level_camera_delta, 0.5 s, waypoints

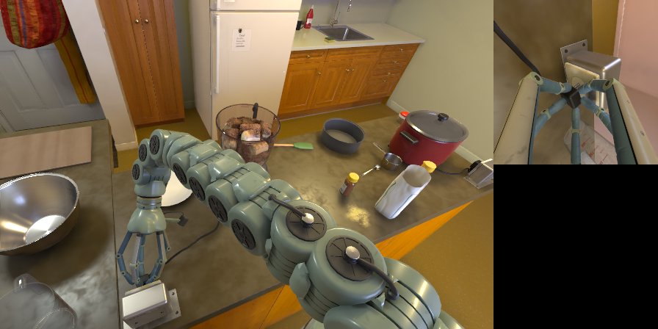R -209 686 237, -3 75 -66, -68 -49 -54, 29, tips 0 -23 191, 16 -5 192, 9 12 191, -14 20 192, -22 -7 190. Camera 755, 7 70 71, 100 -10 0

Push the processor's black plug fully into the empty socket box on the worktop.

R504501498497499499485t499525490i465508482m480477485r519466483l535512486
